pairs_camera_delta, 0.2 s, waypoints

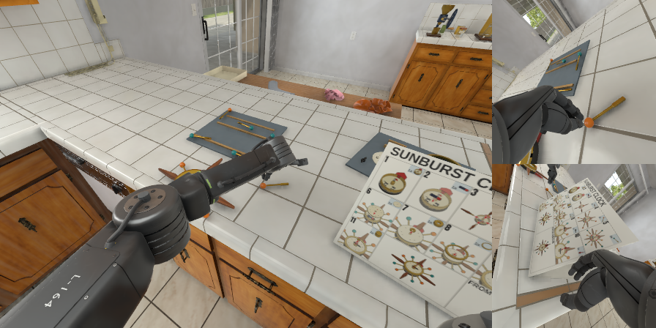R 635 290 268, 0 74 67, -24 -65 72, 32, tips 13 17 104, 20 61 105, 5 62 106, -8 34 55, -18 32 50. L 66 41 674, 0 74 67, 21 66 -72, 0, tips 13 -35 105, 20 -42 105, 5 -41 105, -8 -34 51, -18 -34 46. Base. Head -14 42. Camera 553, 0 -74 -67

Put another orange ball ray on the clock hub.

R: position x=+0 y=+0 z=+0 grip=+1 thumb thumb_x=+0 thumb_y=+0 thumb_z=+0 ring ring_x=+0 ring_y=+0 ring_z=+0 little little_x=+0 little_y=+0 little_z=+0 | L: position x=-4 y=-4 z=+4 rotation rx=+0.4 ry=+2.0 rz=-2.2 grip=+1 thumb thumb_x=+1 thumb_y=-4 thumb_z=-2 index index_x=+0 index_y=+3 index_z=-1 middle middle_x=+0 middle_y=+2 middle_z=-2 ring ring_x=+0 ring_y=+0 ring_z=+0 little little_x=+1 little_y=+0 little_z=+1 | base forward=+0 left=-1 turn_left=+0.0 | head pan=+0.7 tilt=-0.2
